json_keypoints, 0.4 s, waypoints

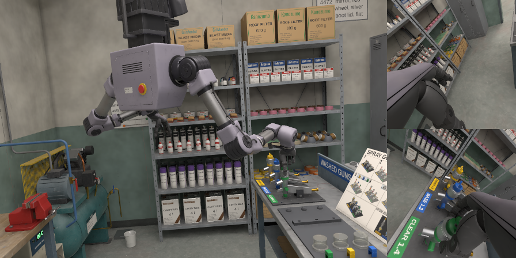R 494 -373 144, 0 -2 -100, 88 48 -1, 47, tips 15 16 125, 23 77 125, 5 78 126, -11 40 66, -27 38 59. L 400 362 323, 0 0 -100, -100 0 0, 96, tips 15 12 123, 26 -105 124, 5 -106 125, -16 -106 122, -40 -102 103. Base. Camera -932 -1012 583, 76 64 -13, 64 -77 -8
{"right": {"points": [494.1, -371.2, 264.2, 464.3, -389.1, 144.6, 522.8, -357.1, 143.8], "thumb": [15.3, 15.8, 124.7], "index": [23.2, 77.0, 125.2], "middle": [5.0, 77.9, 125.6], "ring": [-11.3, 40.2, 66.0], "little": [-27.1, 38.0, 59.5]}, "left": {"points": [400.4, 362.0, 442.7, 342.4, 361.9, 322.7, 458.4, 361.9, 322.6], "thumb": [15.0, 12.0, 123.1], "index": [25.9, -105.4, 124.4], "middle": [5.0, -106.2, 125.3], "ring": [-16.1, -106.3, 121.7], "little": [-39.7, -102.0, 103.2]}, "base": [0.0, 0.0, 0.000]}

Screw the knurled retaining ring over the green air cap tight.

{"right": {"points": [493.1, -372.5, 266.1, 487.0, -405.5, 146.2, 500.1, -340.3, 146.1], "thumb": [15.5, 16.1, 124.7], "index": [23.1, 77.1, 125.2], "middle": [5.0, 77.1, 125.5], "ring": [-11.5, 40.1, 65.4], "little": [-27.2, 37.9, 59.6]}, "left": {"points": [400.7, 361.8, 443.0, 342.7, 361.9, 322.9, 458.7, 361.8, 323.0]}, "base": [0.1, 0.1, 0.000]}
